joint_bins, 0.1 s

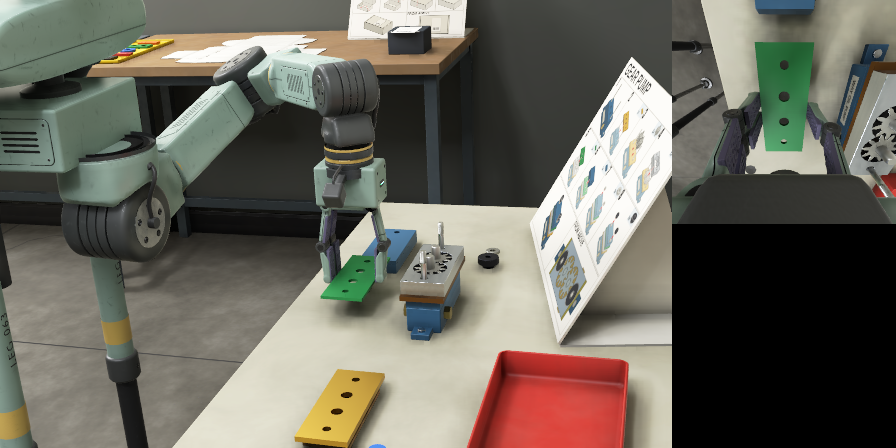R joints -84 106 67 131 63 95 38, 539 74 910, 0 0 -100, 100 0 0, 55. Torso joints 573. Base. Camera 920 -1076 1406, -31 89 -34, 95 31 -7

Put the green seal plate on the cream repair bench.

128 126 132 130 132 126 128 97 128 128 128 128
